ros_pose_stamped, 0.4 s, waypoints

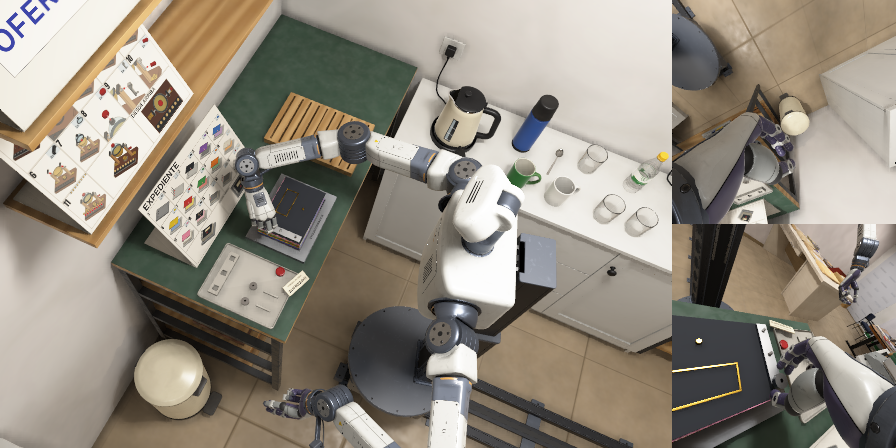R 603 -153 93, -1 4 -100, -59 81 4, 32, tips 15 23 124, 24 70 126, 6 70 126, -10 41 66, -21 39 59. L 462 402 160, 95 -3 -31, 31 1 95, 10, tips 15 -34 124, 24 -59 125, 7 -60 125, -10 -40 66, -21 -39 59. Camera 398 645 1703, -1 -46 -89, -98 -17 10
right_pose: {position: {x: 0.6034, y: -0.1529, z: 0.0925}, orientation: {x: -0.308, y: 0.951, z: 0.022, w: 0.003}}
right_gripper: {position: 0.0321}
right_thumb: {thumb_x: 0.0155, thumb_y: 0.0231, thumb_z: 0.1243}
right_index: {index_x: 0.0237, index_y: 0.0702, index_z: 0.1255}
right_middle: {middle_x: 0.0058, middle_y: 0.0702, middle_z: 0.1255}
right_ring: {ring_x: -0.0102, ring_y: 0.0407, ring_z: 0.0661}
right_little: {little_x: -0.0210, little_y: 0.0391, little_z: 0.0595}
left_pose: {position: {x: 0.4624, y: 0.4022, z: 0.1600}, orientation: {x: 0.574, y: 0.569, z: 0.406, w: 0.426}}
left_gripper: {position: 0.0099}
left_thumb: {thumb_x: 0.0152, thumb_y: -0.0344, thumb_z: 0.1244}
left_index: {index_x: 0.0235, index_y: -0.0591, index_z: 0.1251}
left_middle: {middle_x: 0.0066, middle_y: -0.0596, middle_z: 0.1251}
left_ring: {ring_x: -0.0100, ring_y: -0.0403, ring_z: 0.0656}
left_little: {little_x: -0.0212, little_y: -0.0389, little_z: 0.0593}

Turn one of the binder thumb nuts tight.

right_pose: {position: {x: 0.6057, y: -0.1524, z: 0.0908}, orientation: {x: -0.307, y: 0.951, z: 0.020, w: 0.002}}
right_gripper: {position: 0.0324}
right_thumb: {thumb_x: 0.0157, thumb_y: 0.0227, thumb_z: 0.1243}
right_index: {index_x: 0.0237, index_y: 0.0707, index_z: 0.1257}
right_ring: {ring_x: -0.0103, ring_y: 0.0408, ring_z: 0.0658}
right_little: {little_x: -0.0211, little_y: 0.0391, little_z: 0.0592}
left_pose: {position: {x: 0.4627, y: 0.4028, z: 0.1596}, orientation: {x: 0.574, y: 0.570, z: 0.406, w: 0.426}}
left_gripper: {position: 0.0098}
left_index: {index_x: 0.0235, index_y: -0.0589, index_z: 0.1251}
left_middle: {middle_x: 0.0065, middle_y: -0.0604, middle_z: 0.1252}
left_ring: {ring_x: -0.0101, ring_y: -0.0402, ring_z: 0.0654}
left_little: {little_x: -0.0209, little_y: -0.0389, little_z: 0.0594}
